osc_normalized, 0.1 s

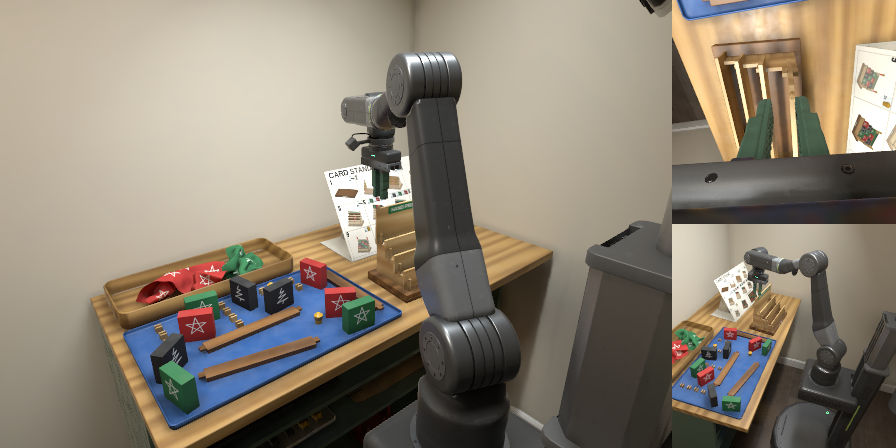R 552 -267 267, 0 -1 -100, 100 -6 0, 19. Base. Camera -268 495 618, 75 -56 -36, -60 -80 -2

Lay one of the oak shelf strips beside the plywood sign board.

[0.002, 0.177, -0.043, 0.000, 0.000, 0.000, 0.66, 0.000, 0.000, 0.000]
